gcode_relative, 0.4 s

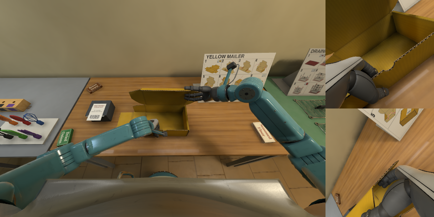R 471 -113 227, 21 97 -14, 38 -21 -90, 75, tips 19 0 125, 18 88 126, 4 93 125. L 360 30 15, -22 -17 -96, -97 4 22, 0, tips 17 -36 124, 22 -49 123, 5 -49 122. Base. Head 0 55. Camera 125 0 593, 58 0 -82, 0 -100 0

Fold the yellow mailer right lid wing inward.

T1 G91 G1 X-2.9 Y-0.9 Z-37.6 A-0.8 B-4.0 C0.7 S68.9
T1 M100 (thumb) -0.6 -2.5 -0.6
T1 M100 (index) 0.1 1.7 -1.0
T1 M100 (middle) 0.0 -1.3 0.0
